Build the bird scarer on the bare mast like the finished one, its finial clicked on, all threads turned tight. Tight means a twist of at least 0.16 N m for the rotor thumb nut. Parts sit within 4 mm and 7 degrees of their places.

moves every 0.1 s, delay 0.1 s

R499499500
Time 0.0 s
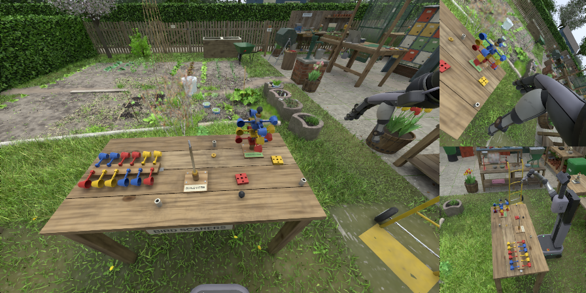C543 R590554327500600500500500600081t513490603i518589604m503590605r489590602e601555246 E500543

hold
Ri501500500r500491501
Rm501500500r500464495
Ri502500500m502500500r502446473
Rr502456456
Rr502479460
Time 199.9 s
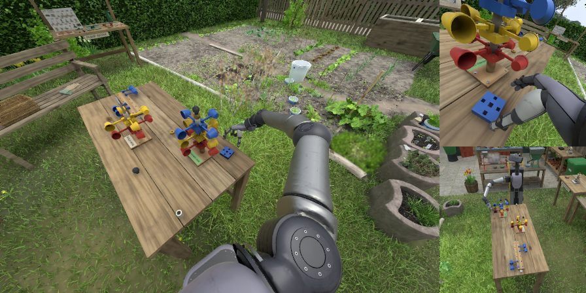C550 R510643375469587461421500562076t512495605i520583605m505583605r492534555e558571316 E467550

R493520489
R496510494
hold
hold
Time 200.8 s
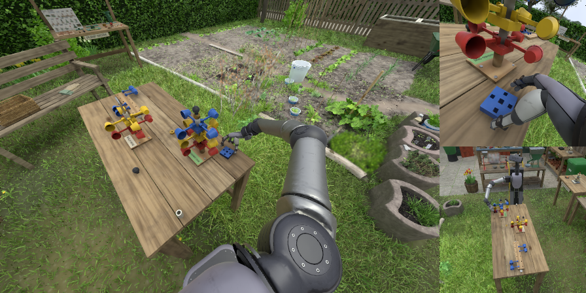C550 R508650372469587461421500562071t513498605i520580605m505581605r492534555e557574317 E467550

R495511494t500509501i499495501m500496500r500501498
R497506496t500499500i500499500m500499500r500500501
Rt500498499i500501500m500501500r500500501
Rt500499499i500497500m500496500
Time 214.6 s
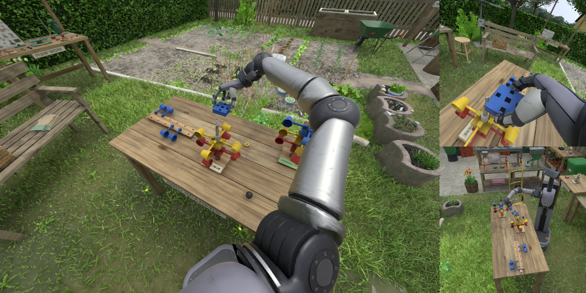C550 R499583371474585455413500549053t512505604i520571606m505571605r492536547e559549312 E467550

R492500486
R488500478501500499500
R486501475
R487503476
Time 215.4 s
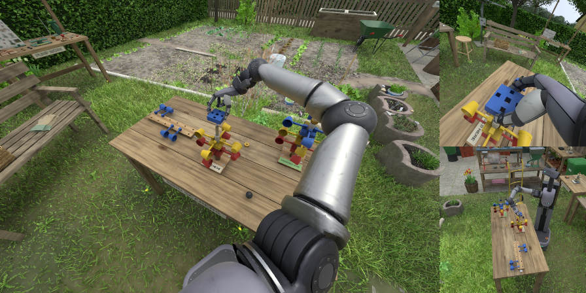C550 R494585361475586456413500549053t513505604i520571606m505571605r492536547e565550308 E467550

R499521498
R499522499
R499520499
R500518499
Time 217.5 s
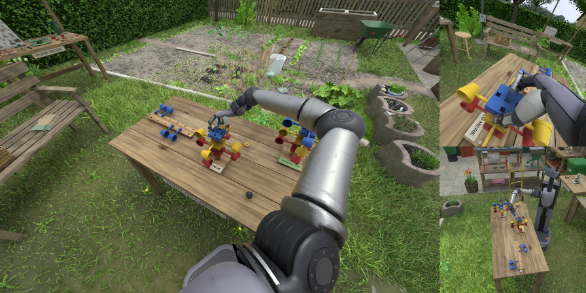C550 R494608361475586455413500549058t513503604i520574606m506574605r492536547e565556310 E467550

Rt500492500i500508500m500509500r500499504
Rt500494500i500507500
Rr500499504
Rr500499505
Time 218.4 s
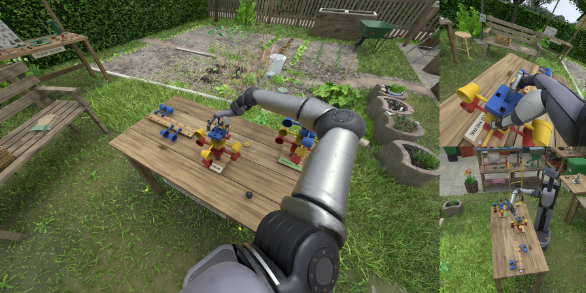C550 R494608361475586455413500549074t513496604i520582606m506583605r492534555e565556310 E467550

R502491503
R504482509500501500500
R509470518
R513463525
R515463527500500501500
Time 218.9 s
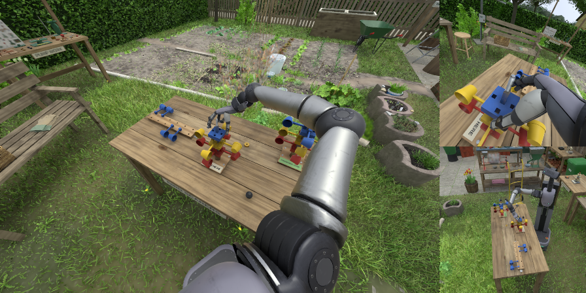C550 R495602365475586456413500550074t513496604i520582606m506583605r492534555e563554311 E467550

R513468524
R509479515
R504489508500500500500
R501495502
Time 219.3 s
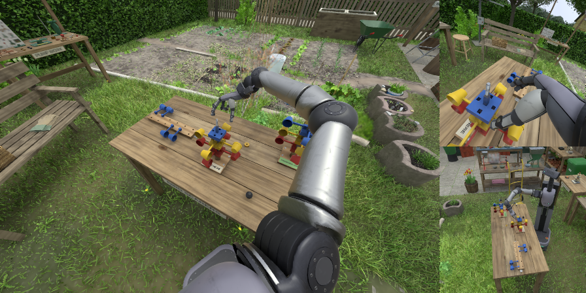C550 R499593372474586456413500550074t513496604i520582606m506583605r492534555e559552313 E467550

hold
hold
hold
B501501499
B504504497
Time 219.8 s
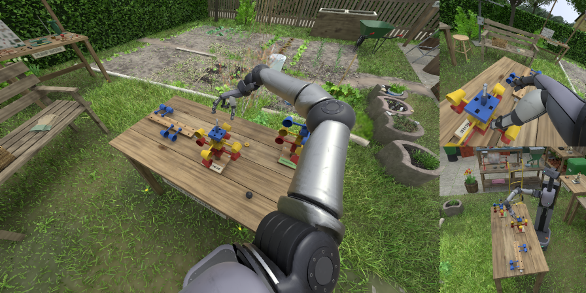C550 R500592372474586455413500550074t513496604i520582606m506583605r492534555e559552313 E467550

B509509494
B515513491
B520518488
B525522484
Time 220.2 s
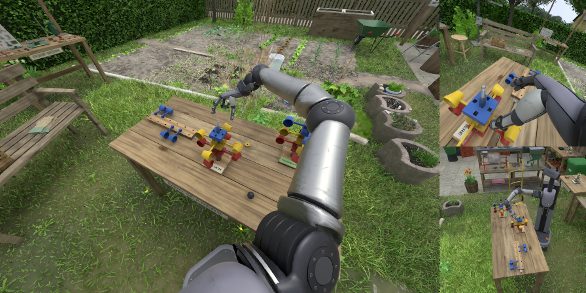C550 R499592372474586456413500550074t513496604i520582606m506583605r492534555e557552313 E467550

B529527481
B534530479
B538534476
B542536474
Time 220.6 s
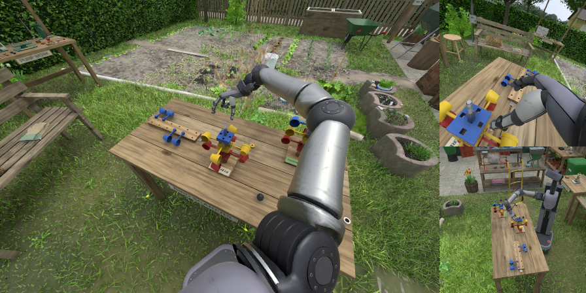C550 R499592372474586456413500550074t513496604i520582606m506583605r492534555e556552314 E467550

B545539471
B548542470
B551545468
B553546467
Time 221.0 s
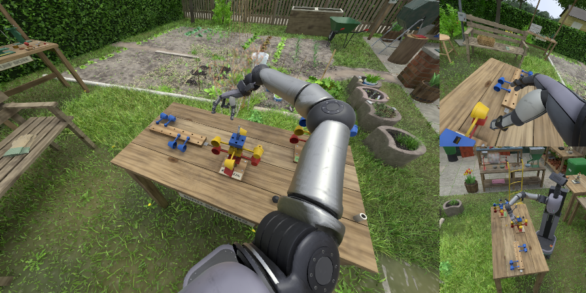C550 R499592372474586455413500550074t513496604i520582606m506583605r492534555e558552313 E467550

B555547465
B556548465
B557549464
B557550464
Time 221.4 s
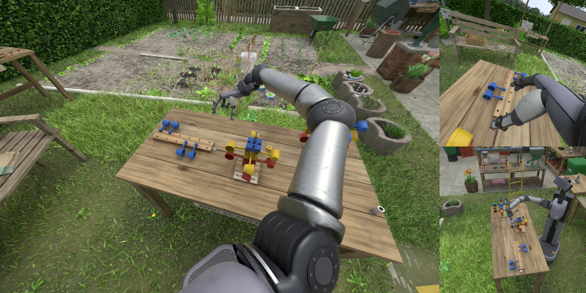C550 R500592372474586455413500550074t513496604i520582606m506583605r492534555e556552313 E467550

B557550464
B556549465
B555547466
B553546467
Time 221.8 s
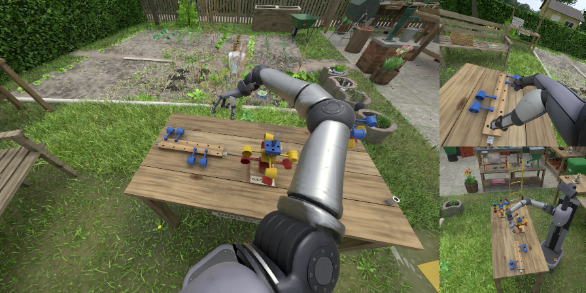C550 R500592372474586455413500550074t513496604i520582606m506583605r492534555e557552314 E467550

B551544468
B548542469
B545539472
B542537474
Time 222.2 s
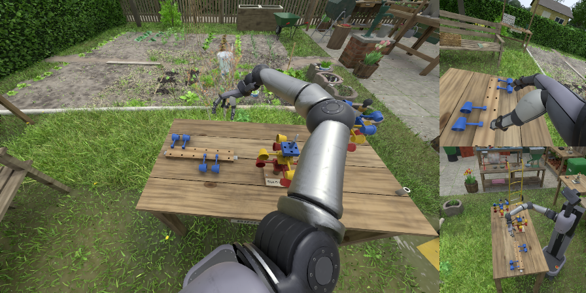C550 R500592372474586455413500550074t513496604i520582606m506583605r492534555e559552313 E467550

B538533476
B534530478
B529526482
B524522485
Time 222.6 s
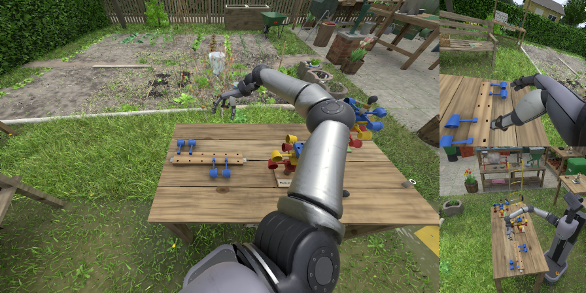C550 R500593372474586455413500550074t513496604i520582606m506583605r492534555e558552313 E467550

B519517487
B515513490
B510509494
hold
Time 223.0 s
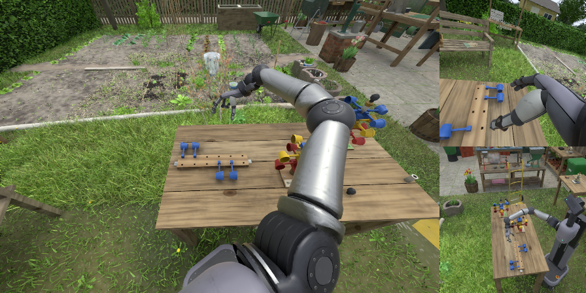C550 R500592372474586455413500550074t513496604i520582606m506583605r492534555e559552313 E467550

hold
hold
hold
hold
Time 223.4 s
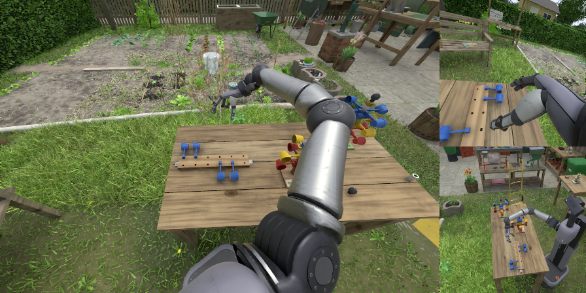C550 R500592372474586455413500550074t513496604i520582606m506583605r492534555e558552313 E467550

hold
hold
hold
R501503495503499500500t500503500i500499500m500498500
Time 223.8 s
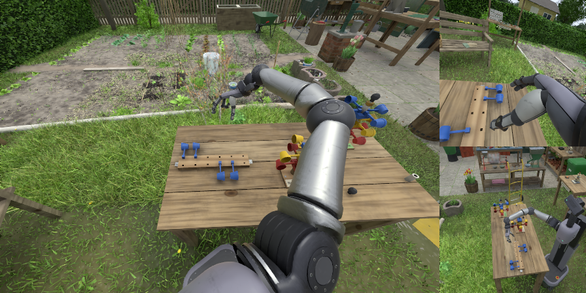C550 R500592372474586455413500550074t513496604i520582606m506583605r492534555e559552313 E467550

R503508491506497500500t500511500i500490500m500489500
R506517482512493499500t500512500i500489500m500488500
R510527473518490498500t500511500i500490500m500488500
R514538462525485497500t500511500i500490500m500488500
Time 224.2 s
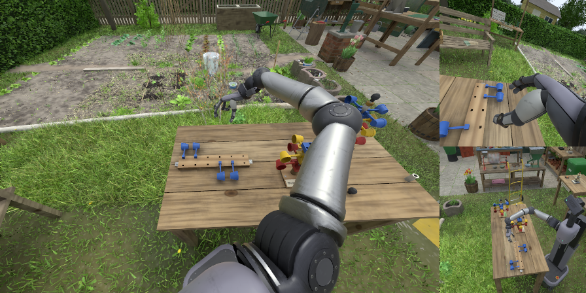C550 R502597369477590463411496545052t513507605i520572606m506571605r492534555e565553310 E467550

R516547454531481496500t500511500i500489500m500488500
R516554448534477494500t500511500i500489500m500489500
R515556446536476492500t500508500i500494500m500494500
R513555447534476490500t500503500i500495500m500496500e532583450
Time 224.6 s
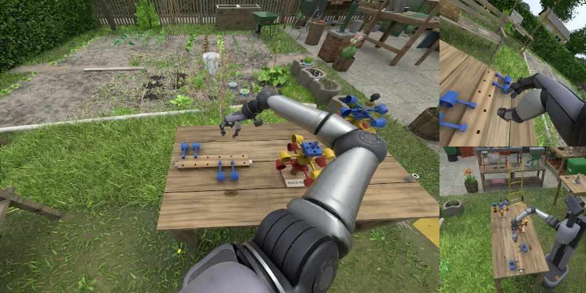C550 R507613355488599491403490522027t513519605i520560606m506558606r492534555e581571298 E467550

R513553452532478489500t500499500m500499500e522571450
R512549462525483490500t500504499i499495499m500497499r500500499e514549457
R510546473518488492500t500502500i500499500m500499500r499500500e509532466
R506539484511493494500e505518479
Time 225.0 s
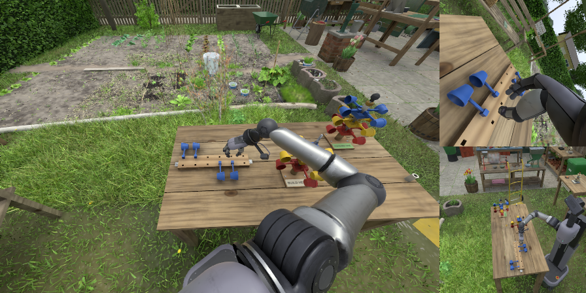C550 R512631343497598521400498499021t513522604i520556605m506556605r491534555e587590284 E467550

R503532491i500501500m500501500r500500501
R500520496
hold
R499504499
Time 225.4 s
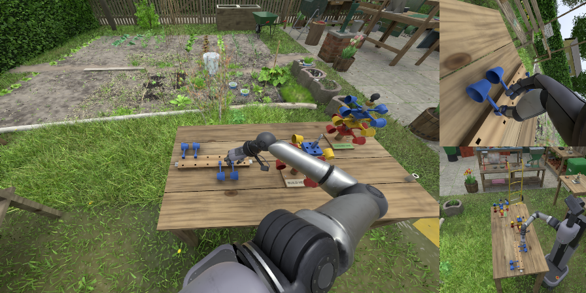C550 R512637341499597524400500497022t513522605i520556605m506557605r492534556e587592281 E467550

hold
hold
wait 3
R499499501
hold
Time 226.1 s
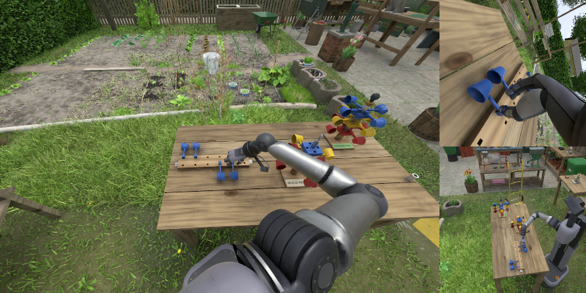C550 R512638341499597524400500497022t513522605i520556605m506557605r492534556e587592281 E467550

hold
hold
hold
R499507500
R499515500499499500500t500503500i500498500m500498500
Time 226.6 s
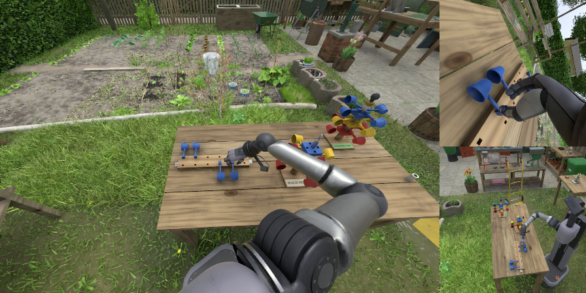C550 R512638341499597524400500497022t513522605i520556605m506557605r492534556e587592282 E467550

R499522500t500505499r500500499
R499524500t500502500
R500523499t500505499i500498500m500498500
R500519499t500499500i500499500m500499500
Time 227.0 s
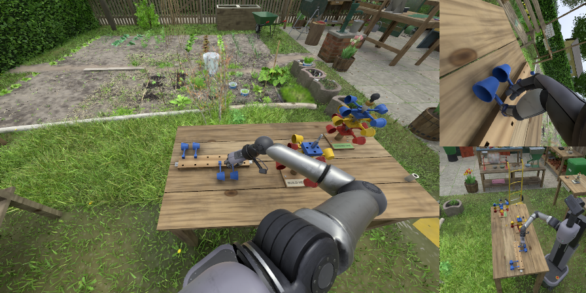C550 R512645341499597523400500496017t513525604i520554605m506555605r492534555e587591283 E467550

R500513499r500500501
hold
Rt500499500
Rt500503500i500496500m500496500
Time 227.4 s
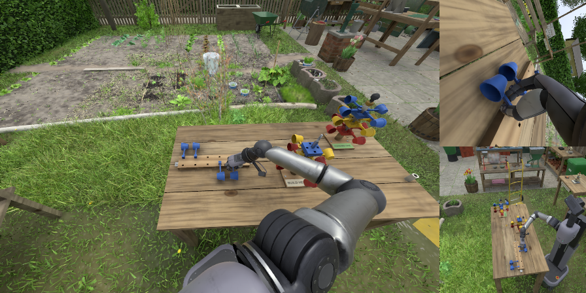C550 R512648341499597523400500496017t513524604i520554605m506554605r492534556e587591283 E467550

Rt500504500i500495500m500495500
Rt500504500i500495500
Rt500504500i500494500m500495500
Rt500504500i500495500m500495500
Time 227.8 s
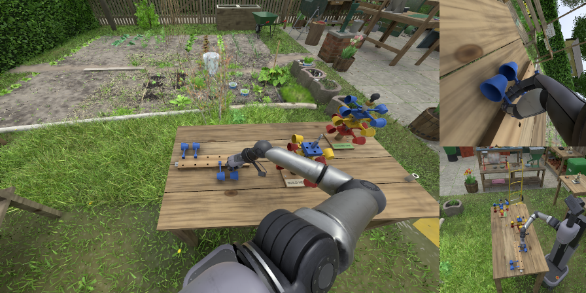C550 R512648341499597523400500496006t513529604i520547606m506548605r492534556e587591283 E467550

Rt500504500i500494500m500495500
Rt500502500m500499500
Rt500505498i499497498m499498498r500500499
Rt501510496i498495497m499496497r500500497
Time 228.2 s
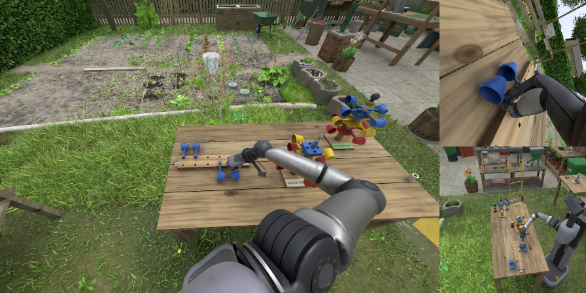C550 R512648341499597523400500496003t513530604i520545606m505546605r492534555e587591283 E467550

Rt501514494i498494496m499494496
R499499500m500494497
R499495500t502513496i499493498r500500498e500503498
R499490500t502512496r500500498
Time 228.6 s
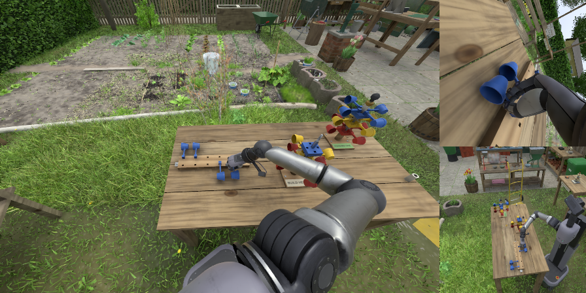C550 R512648341499597523400500496002t513531604i520545605m506546604r492534553e587591283 E467550

R499484499r500500498
R499480499
R499477499i498493497r500500498
R499476500
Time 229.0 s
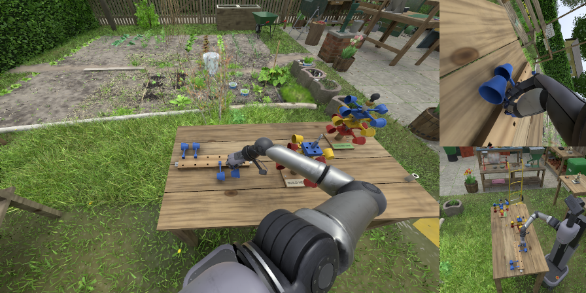C550 R512643341499597523400500496001t513531604i521545606m506546605r492534551e587591282 E467550

R499482500
R499489500r500501498
hold
hold
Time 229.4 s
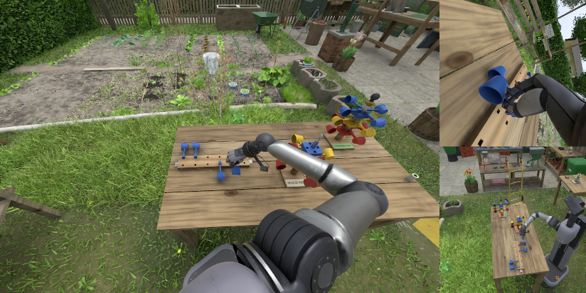C550 R512639341499597523400500496001t513531604i520544605m506546605r492535548e587591282 E467550

hold
Rr500501499
R499498499
R501491499
R505481497
R518466493499500501500e503513482
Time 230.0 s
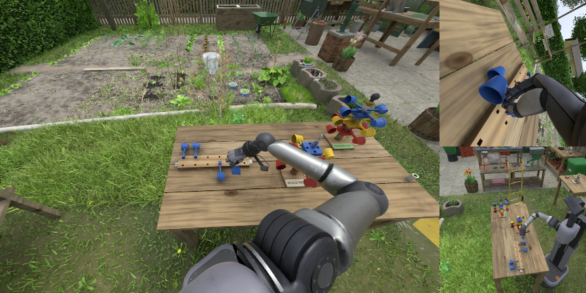C550 R513637341499597523400500496001t513531604i520544605m506546605r492536547e587591282 E467550

R533454488e504520471
R549446483498501501500
R559443478498501500500
R566444475498501500500
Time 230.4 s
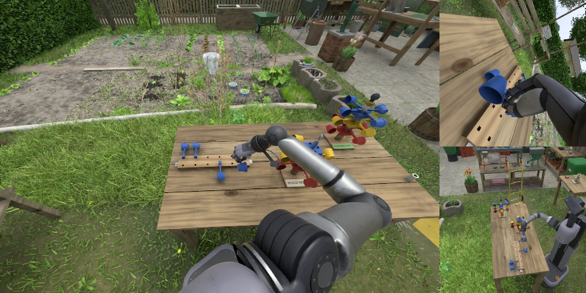C550 R523624338498598522400498496001t513531604i520544605m506546605r492536547e589597272 E467550

R570446473497501500500
R573450472497501500500
R575454471497501500500e506496475
R578459471496502500500e511481471
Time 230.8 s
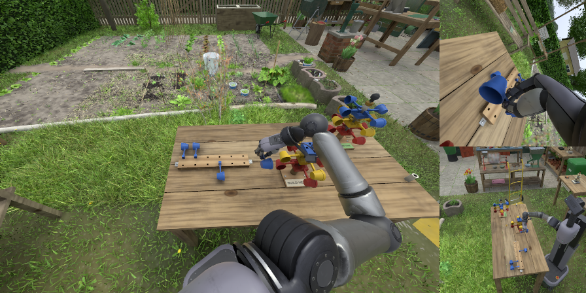C550 R544607330497598520400498498001t513531604i520544605m506546605r492536547e590599263 E467550

R580463473496502501500e515466468
R581467477496503501500e516454467
R580472483496503501500e514448471
R568482493497504500500e511448482
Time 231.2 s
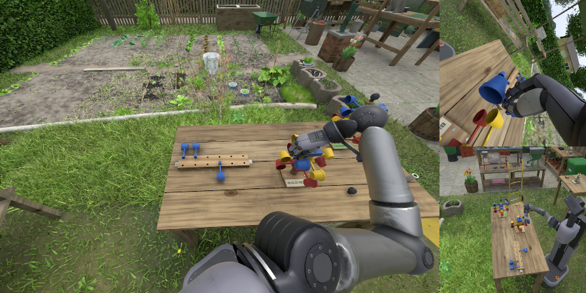C550 R569597322496599516400496501001t513531604i520544605m506546605r492536547e594588253 E467550

R554493503497503500500e507456492
R534504511e504467500
R518511515e502479505
R507511512500501499500
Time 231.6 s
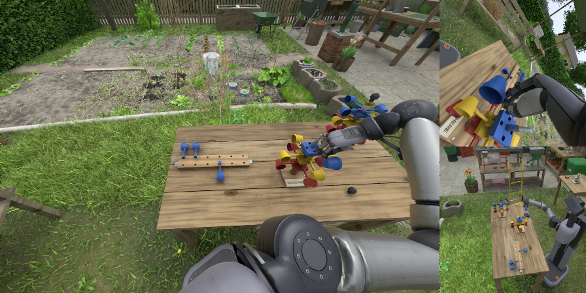C550 R585595322496599513400495504001t513531604i520544605m506546605r492536547e596576252 E467550

hold
hold
hold
hold
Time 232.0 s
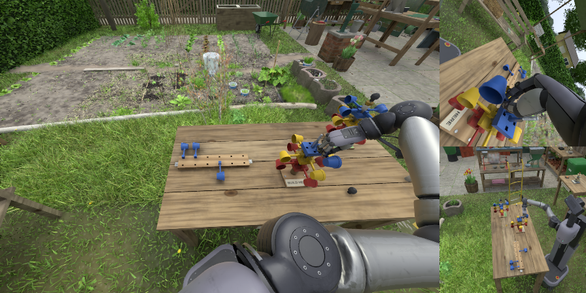C550 R587597324497599513400496504001t513531604i520544605m506546605r492536547e596575252 E467550

R499503501t503513495i498492497m499495498
R499505501
R499506501499499501500
R499505501
R499504501
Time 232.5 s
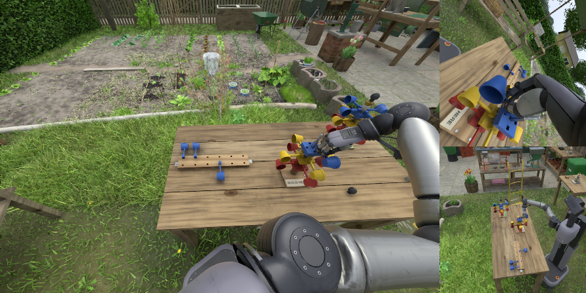C550 R587598325496599513400496504001t513531604i521545606m505546605r492536547e596575252 E467550

R499504501501500500500
R499505500503500500500
R498506499505500500500
R498504499505500500500
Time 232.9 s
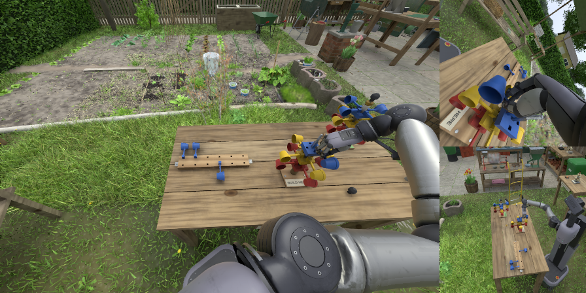C550 R587600325496599515400495503001t513532604i521545606m505546605r492536547e596576251 E467550

hold
hold
R499500500
hold
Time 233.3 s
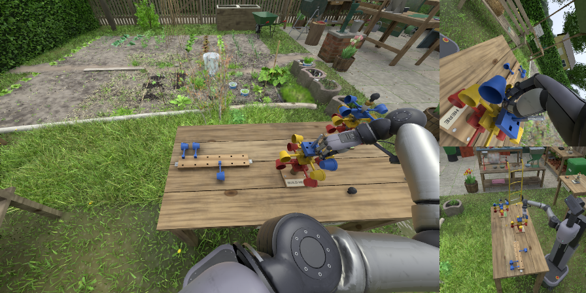C550 R587601325496598518400495503001t513532604i521545606m505546605r492536547e596577250 E467550

hold
R499502500
R499504500501500501500
R499506499501500502500
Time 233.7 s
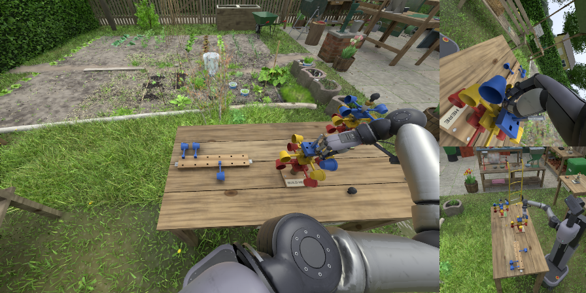C550 R587601325496598518400495503001t513532604i521545606m505546605r492536547e596577250 E467550

R499507499501499503500t501509497i497493497m500496498
Rt500503499i499498499m500499499
R499503500t500499500i500501500m500501500
R499501500t500498500i501502500m500502500
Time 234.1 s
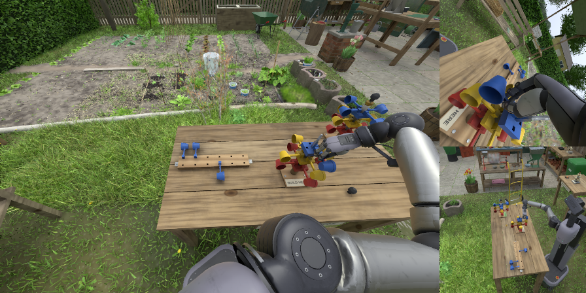C550 R587603324493598519400492503003t513531604i520545606m505546605r492536547e595578250 E467550

Rt501497500i501503500m500503500
Rt501496500i500504500m500505500
Rt500492500i500510500m500508500r500499504
Rt499495500i499509500
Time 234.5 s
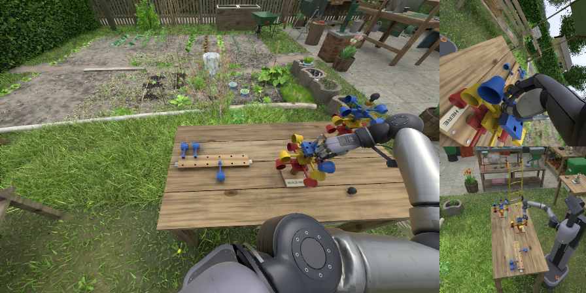C550 R587604324493598519400492502010t514527604i521549606m505551605r492536547e595578250 E467550

Rr500499504
Rt499499500r500499505
hold
hold
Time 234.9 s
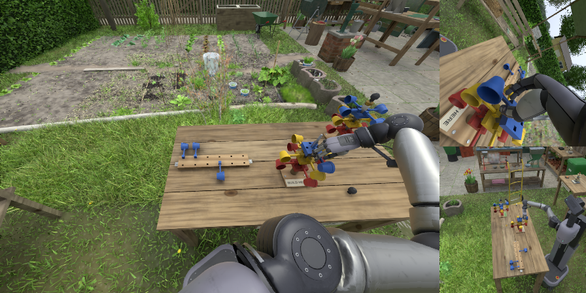C550 R587604324493598519400492502021t513523604i520557606m505556605r492534553e595578250 E467550

R499492499
R499484498500500499500r500500501
R498474495
R494469493
